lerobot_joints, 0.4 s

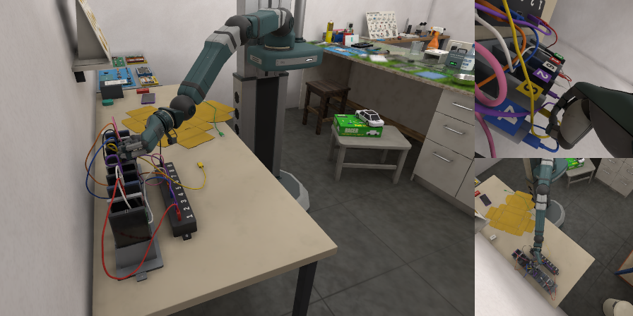R joints 54 83 43 -28 -79, 550 -733 185, -3 -98 -21, 100 -4 7, 0, tips 16 40 107, 19 53 110, 7 45 62. Torso joints 685. Base. Camera 1262 -694 556, -79 33 -51, 38 92 0
{"j1.pos": 54.3, "j2.pos": 83.0, "j3.pos": 42.6, "j4.pos": -28.2, "j5.pos": -79.5, "grip.pos": 0, "thumb_x.pos": 16.5, "thumb_y.pos": 40.1, "thumb_z.pos": 107.2, "index_x.pos": 18.8, "index_y.pos": 53.2, "index_z.pos": 109.5, "middle_x.pos": 6.7, "middle_y.pos": 45.0, "middle_z.pos": 62.2, "t1.pos": 684.9, "forward.pos": 0.0, "left.pos": 0.0, "turn_left.pos": 0.0}

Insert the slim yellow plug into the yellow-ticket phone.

{"j1.pos": 54.2, "j2.pos": 82.9, "j3.pos": 42.7, "j4.pos": -28.4, "j5.pos": -79.5, "grip.pos": 8, "thumb_x.pos": 17.7, "thumb_y.pos": 30.1, "thumb_z.pos": 106.7, "index_x.pos": 17.8, "index_y.pos": 63.9, "index_z.pos": 107.7, "middle_x.pos": 6.7, "middle_y.pos": 43.4, "middle_z.pos": 69.4, "t1.pos": 685.1, "forward.pos": -0.1, "left.pos": 0.0, "turn_left.pos": 0.0}
